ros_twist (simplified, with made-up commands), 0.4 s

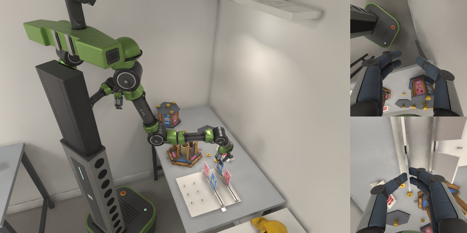R 393 -619 966, -9 5 -99, -81 58 10, 0, tips 0 -8 144, 12 7 146, -12 7 146. L 350 220 1068, 0 0 -100, 87 50 0, 29, tips 0 24 145, 12 -23 147, -12 -23 147. Base. Camera -539 -930 2020, 65 47 -60, 59 -81 1

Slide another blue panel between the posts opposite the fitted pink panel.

right_twist: {linear: {x: -0.019, y: 0.093, z: 0.125}, angular: {x: 0.00, y: 0.01, z: 0.42}}
right_gripper: {position: 0.000}
right_thumb: {thumb_x: 0.000, thumb_y: 0.000, thumb_z: 0.000}
right_index: {index_x: 0.000, index_y: 0.000, index_z: 0.000}
right_middle: {middle_x: 0.000, middle_y: 0.000, middle_z: 0.000}
left_twist: {linear: {x: 0.001, y: 0.000, z: 0.000}, angular: {x: 0.00, y: 0.00, z: 0.00}}
left_gripper: {position: 0.029}
left_thumb: {thumb_x: 0.000, thumb_y: 0.000, thumb_z: 0.000}
left_index: {index_x: 0.000, index_y: 0.000, index_z: 0.000}
left_middle: {middle_x: 0.000, middle_y: 0.000, middle_z: 0.000}
cmd_vel: {linear: {x: 0.000, y: 0.000}, angular: {z: 0.000}}
